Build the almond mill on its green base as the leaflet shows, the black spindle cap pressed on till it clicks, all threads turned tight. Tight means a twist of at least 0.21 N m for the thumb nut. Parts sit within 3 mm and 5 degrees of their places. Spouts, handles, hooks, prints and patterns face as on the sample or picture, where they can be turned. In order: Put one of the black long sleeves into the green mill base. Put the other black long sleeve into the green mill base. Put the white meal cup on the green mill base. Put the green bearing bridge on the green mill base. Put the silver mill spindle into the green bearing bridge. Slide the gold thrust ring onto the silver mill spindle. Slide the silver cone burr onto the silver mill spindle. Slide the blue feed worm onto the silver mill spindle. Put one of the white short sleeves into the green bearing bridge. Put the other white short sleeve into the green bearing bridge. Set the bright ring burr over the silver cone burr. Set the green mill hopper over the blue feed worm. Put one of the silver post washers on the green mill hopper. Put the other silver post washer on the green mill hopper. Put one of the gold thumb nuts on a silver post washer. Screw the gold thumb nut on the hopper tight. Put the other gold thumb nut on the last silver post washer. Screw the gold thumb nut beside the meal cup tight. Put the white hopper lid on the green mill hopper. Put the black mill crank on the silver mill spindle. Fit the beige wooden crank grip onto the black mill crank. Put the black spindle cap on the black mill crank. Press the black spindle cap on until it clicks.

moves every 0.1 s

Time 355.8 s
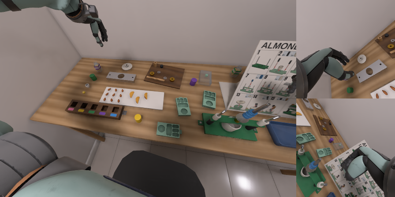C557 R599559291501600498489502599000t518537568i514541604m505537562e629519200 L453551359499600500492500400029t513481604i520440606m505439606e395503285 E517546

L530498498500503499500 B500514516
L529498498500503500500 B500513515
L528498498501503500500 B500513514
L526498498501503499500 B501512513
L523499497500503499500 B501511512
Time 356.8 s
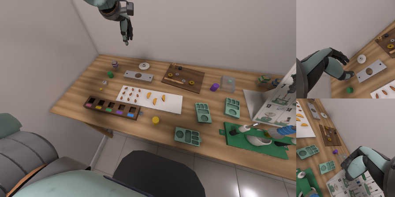C557 R599558291500600498489502599000t518537568i514541604m505537562e629519200 L479551358499600500482500402029t513481604i520440606m505439606e413494294 E517546

L510499498500501499500 B500505505
L507498498 B500503504
L505498498 B500502503
L503498498
hold
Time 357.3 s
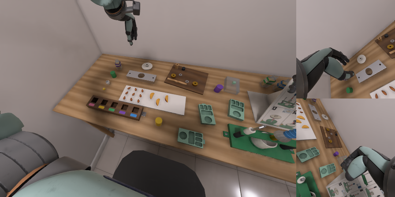C557 R599558291500600498489502599000t518537568i514541604m505537562e629519200 L483551357500600500482500402029t513481604i520440606m505439606e416493295 E517546

hold
hold
L499508501500501498500t500502501i500498500m500499500e497509506
L499519504499502495500t500508501i500493500m500493500e492518511
L498530507498502492500t500513500i500488500m500488500
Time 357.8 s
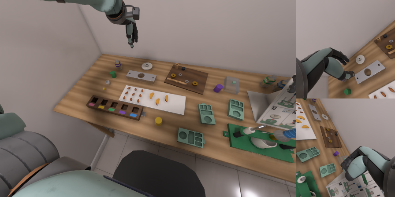C557 R599558291500600498489502599000t518537568i514541604m505537562e629519200 L483555358503600499480500402033t513483605i520437606m505438606e414497297 E517546

L498538509498503490500t500517500i500484500m500483500
L498542509498504489500t500516499i500485499m500485499
L498543509498504489500
L498544509498504489500
L498544510498504489500t500502500i500498500m500498500
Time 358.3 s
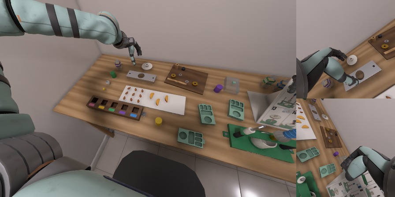C557 R599558291500600498489502599000t518537568i514541604m505537562e629519200 L484579364522597493473499404071t513502604i520419605m505419605e410511304 E517546

L499542509499503489500
L499537508499503490500e503522511
L499527506499503493500
L499518503500501495500
L499508501500500497500
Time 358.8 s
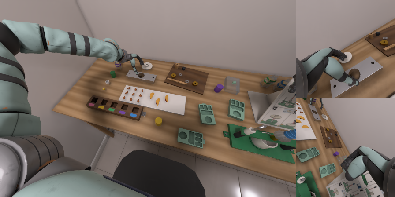C557 R599558291500600498489502599000t518537568i514541604m505537562e629519200 L484597367537592489468502405072t513503605i520418605m505418605e410522308 E517546

hold
hold
hold
hold
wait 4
L500499498
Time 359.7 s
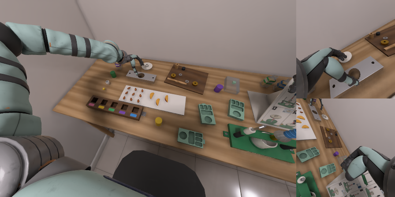C557 R599558291500600498489502599000t518537568i514541604m505537562e629519200 L484597368538592489469502405072t513503605i520418605m505418605e410522308 E517546

L501499498
hold
hold
hold
Le497507501
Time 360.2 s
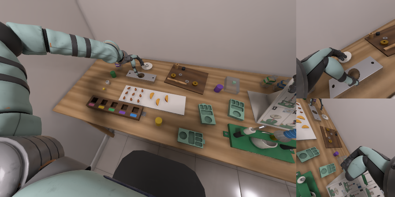C557 R599558291500600498489502599000t518537568i514541604m505537562e629519200 L484597368537592489468502405072t513503605i520418605m505418605e410522309 E517546

Re501500502 Le492516500
Le489523499
Le489526499
Le491525499
Le491526498
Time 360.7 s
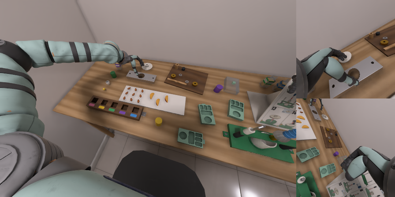C557 R599558291500600498489502599000t518537568i514541604m505537562e629519200 L484598368537592489469502405072t513503605i520418605m505418605e404534308 E517546

Le492528498
Le494527498
Le496527498
Le498529498
Le500532498
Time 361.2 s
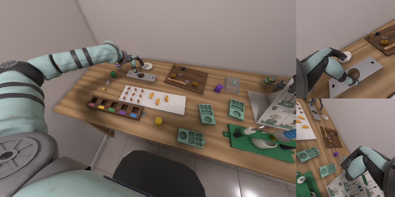C557 R599558291500600498489502599000t518537568i514541604m505537562e629519200 L484598368537592489469501405072t513503605i520418605m505418605e401548306 E517546

Le501525498
L500498499
hold
hold
L500508499
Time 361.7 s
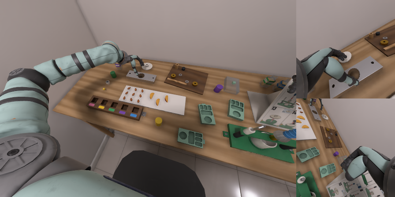C557 R599558291500600498489502599000t518537568i514541604m505537562e629519200 L484598368537592489469502405072t513503605i520418605m505418605e400555305 E517546

L500519498
L500524498
L500525499t500497500i500503500m500503500
L500519499t500495500i500506500m500505500
L499512499i500505500m500505500
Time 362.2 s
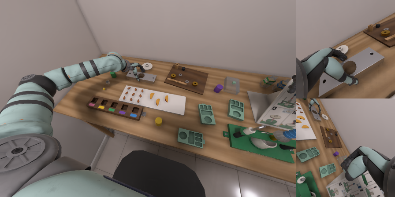C557 R599558291500600498489502599000t518537568i514541604m505537562e629519200 L484611367538592489469502405065t513500605i520422605m505421605e402561305 E517546

L499505499t500496500
L500500499t500486500i500507501m500507500
Lt500499500i500501500m500501500
Lt500501500i500505500m500505500
Lt500496500i500501500m500503500
Lt501482499i500508500m500509499
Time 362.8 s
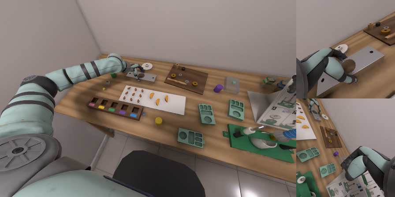C557 R599558291500600498489502599000t518537568i514541604m505537562e629519200 L484612367537592489469502405056t513496605i520427605m505427605e402562305 E517546

Lt502469495i499513499m500514497
Lt502466493i499516499m500516497
Lt502467492i499517498m499517496
Lt502467492i499518498m499518496
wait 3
L499491499
L499482499
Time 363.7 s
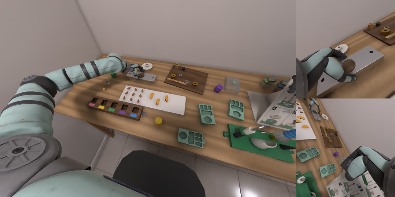C557 R599558291500600498489502599000t518537568i514541604m505537562e629519200 L484611367537592489469502405052t512492605i520428605m505428605e402562305 E517546

L500473499
L500466498
L499463496
L499464491
L498465484
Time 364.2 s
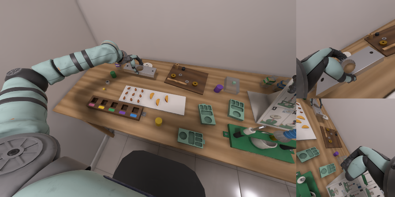C557 R599558291500600498489502599000t518537568i514541604m505537562e629519200 L484595366537592489469502405052t512492605i520428605m505428605e399553304 E517546

L497465477
L496464473
L496465471
L497466470
L497466469
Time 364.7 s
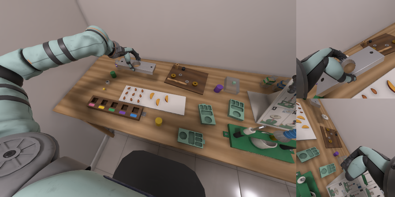C557 R599558291500600498489502599000t518537568i514541604m505537562e629519200 L482577351537592490469502405052t512492605i520428605m505428605e392541299 E517546

L496466470t504467492
L496466470
L497466470
L497467471
L497474477
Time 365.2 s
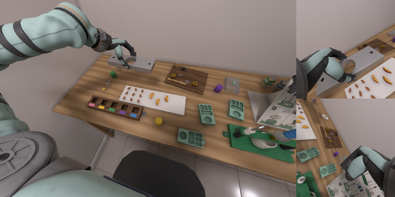C557 R599558291500600498489502599000t518537568i514541604m505537562e629519200 L481560335537592490469502405052t512492605i520428605m505428605e387530291 E517546

L498481484
L499488492
hold
L499497499
hold
